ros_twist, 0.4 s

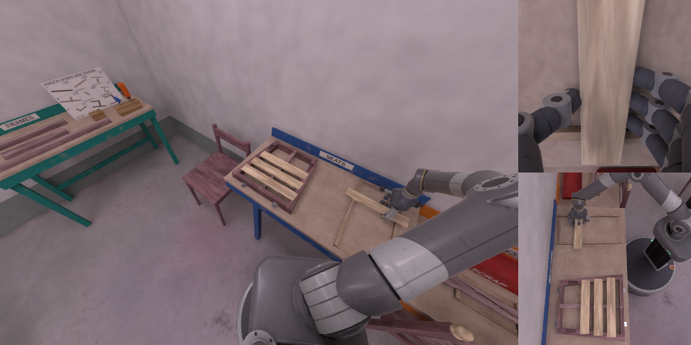R 483 -463 33, 3 -2 -100, 84 -55 4, 50, tips 0 -37 175, 30 37 177, 0 37 178, -30 37 178. Base. Camera 16 163 854, 63 5 -77, 8 -100 0

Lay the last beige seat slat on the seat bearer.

twist: {linear: {x: 0.017, y: 0.024, z: 0.130}, angular: {x: 0.00, y: 0.00, z: 0.00}}
gripper: {position: 0.035}
thumb: {thumb_x: 0.000, thumb_y: 0.000, thumb_z: 0.000}
index: {index_x: 0.000, index_y: 0.000, index_z: 0.000}
middle: {middle_x: 0.000, middle_y: 0.000, middle_z: 0.000}
ring: {ring_x: 0.000, ring_y: 0.000, ring_z: 0.000}
cmd_vel: {linear: {x: 0.000, y: 0.000}, angular: {z: 0.000}}
